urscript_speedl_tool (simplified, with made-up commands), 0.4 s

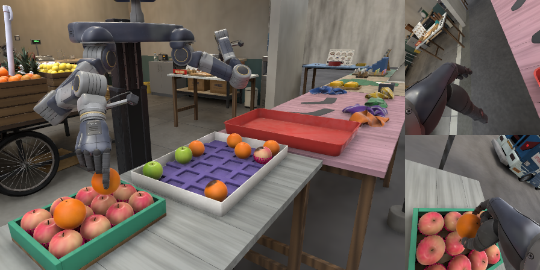R -241 314 635, 0 100 0, 30 0 -95, 38, tips 15 12 124, 15 85 126, 6 45 63, -10 43 56, -22 42 50. L 154 188 1731, 0 100 -1, -32 -1 -95, 96, tips 15 12 123, 21 -106 124, 4 -106 125, -13 -107 122, -28 -104 102. Base. Camera 1257, 0 31 95, 100 1 0

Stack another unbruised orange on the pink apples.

right: speedl(in_tool([-0.054, 0.045, 0.045, 0.01, 0.00, 0.08]), a=5)
right: rq_move(193)
right: set_thumb([0.000, 0.000, 0.000])
right: set_index([0.000, 0.000, 0.000])
right: set_middle([0.000, 0.000, 0.000])
right: set_ring([0.000, 0.000, 0.000])
right: set_little([0.000, 0.000, 0.000])
left: speedl(in_tool([0.000, 0.001, 0.000, 0.00, 0.00, 0.00]), a=5)
left: rq_move(0)
left: set_thumb([0.000, 0.000, 0.000])
left: set_index([0.000, 0.000, 0.000])
left: set_middle([0.000, 0.000, 0.000])
left: set_ring([0.000, 0.000, 0.000])
left: set_little([0.000, 0.000, 0.000])
set_base([0.000, 0.000, 0.000])
